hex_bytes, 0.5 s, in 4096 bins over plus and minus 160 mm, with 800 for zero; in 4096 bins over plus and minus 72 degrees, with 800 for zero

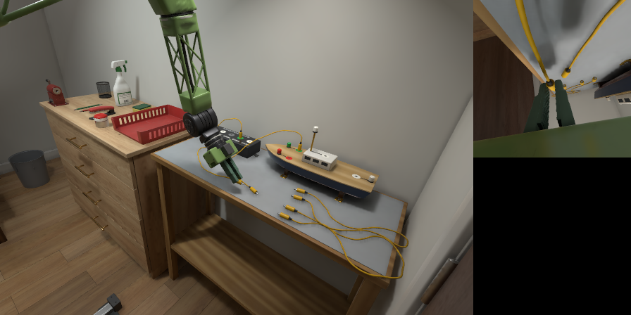R 35 455 668, 58 71 -41, 58 -1 81, 12. Base. Camera 1345, 3 48 88, 100 -6 0

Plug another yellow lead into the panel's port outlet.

7C481B79D800800800FF2800800800
